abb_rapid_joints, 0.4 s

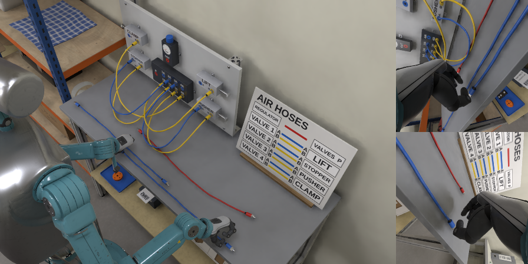R joints -9 26 14 104 6 -52 -9, 408 -500 36, 7 -47 -88, 100 1 7, 6, tips 17 32 106, 18 62 108, 6 43 74. L joints 12 0 -48 98 -41 -91 35, 404 89 36, 6 47 -88, -100 0 -7, 5, tips 18 -33 106, 18 -62 108, 6 -44 74. Torso joints 390. Base. Camera -80 -834 1337, 45 45 -77, 70 -71 0
T_ROB_R: MoveAbsJ [-8.5,26.1,14.0,104.1,5.7,-52.3,-8.8], vmax, fine, tool0;
T_ROB_R: g_MoveTo 5.6;
T_ROB_R: Set_thumb [17.4,31.9,106.2];
T_ROB_R: Set_index [17.9,61.6,107.6];
T_ROB_R: Set_middle [6.4,43.4,74.1];
T_ROB_L: MoveAbsJ [11.9,0.3,-48.4,98.1,-40.9,-90.9,34.6], vmax, fine, tool0;
T_ROB_L: g_MoveTo 5.3;
T_ROB_L: Set_thumb [17.9,-32.7,106.3];
T_ROB_L: Set_index [18.1,-62.1,107.5];
T_ROB_L: Set_middle [6.1,-43.9,74.1];
Set_torso [390.0];
Set_base [0.0,0.0,0.0];

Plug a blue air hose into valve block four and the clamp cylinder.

T_ROB_R: MoveAbsJ [-8.8,25.6,14.2,103.6,5.2,-51.8,-8.5], vmax, fine, tool0;
T_ROB_R: g_MoveTo 5.7;
T_ROB_R: Set_thumb [17.2,32.4,106.5];
T_ROB_R: Set_index [17.7,61.6,107.6];
T_ROB_R: Set_middle [6.4,43.5,73.7];
T_ROB_L: MoveAbsJ [11.5,0.0,-48.7,97.4,-41.5,-90.8,35.5], vmax, fine, tool0;
T_ROB_L: g_MoveTo 5.2;
T_ROB_L: Set_thumb [17.9,-32.2,106.8];
T_ROB_L: Set_index [18.1,-61.7,107.4];
T_ROB_L: Set_middle [6.0,-43.6,73.9];
Set_base [0.2,0.1,0.0];
